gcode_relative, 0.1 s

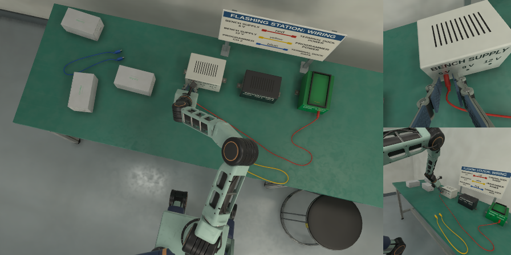R 669 182 811, 64 0 -77, -1 -100 0, 27. Base. Camera 176 65 2317, 20 5 -98, 22 -98 0

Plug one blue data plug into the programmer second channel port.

G91 G1 X-6.6 Y-0.2 Z10.1
